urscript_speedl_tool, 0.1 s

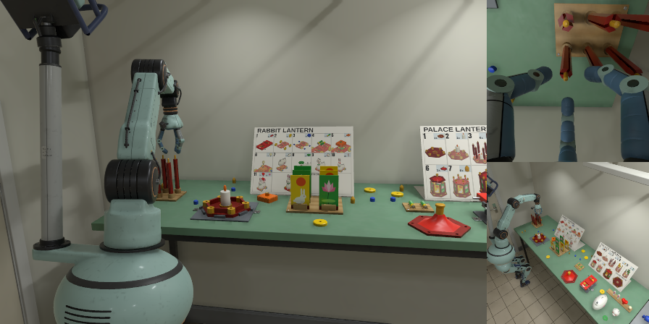R -306 277 1551, 0 100 -1, -75 1 66, 45, tips 0 -30 146, 27 16 146, -27 15 146. Base. Camera 1274, -1 21 98, 100 4 0

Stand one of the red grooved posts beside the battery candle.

speedl(in_tool([-0.013, 0.002, 0.015, 0.00, 0.00, 0.00]), a=5)
rq_move(174)
set_thumb([0.000, 0.000, 0.000])
set_index([0.000, 0.000, 0.000])
set_middle([0.000, 0.000, 0.000])
set_base([0.000, 0.000, 0.00])
